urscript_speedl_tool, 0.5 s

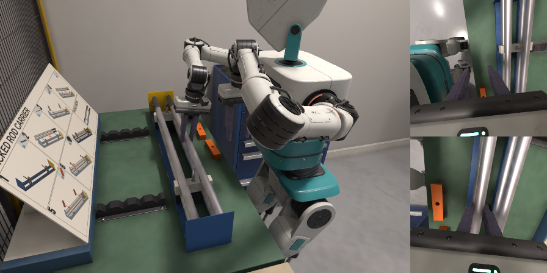R -62 575 942, -17 98 -5, -95 -17 -27, 24. L 110 449 764, 0 100 0, -95 0 -31, 48. Base. Camera 670, 1 51 86, 100 -2 0

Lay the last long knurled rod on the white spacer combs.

speedl(in_tool([0.000, -0.001, 0.006, 0.00, 0.00, 0.00]), a=5) # right
rq_move(172) # right
speedl(in_tool([0.000, 0.000, 0.000, 0.00, 0.00, 0.00]), a=5) # left
rq_move(160) # left
set_base([0.000, 0.000, 0.000])
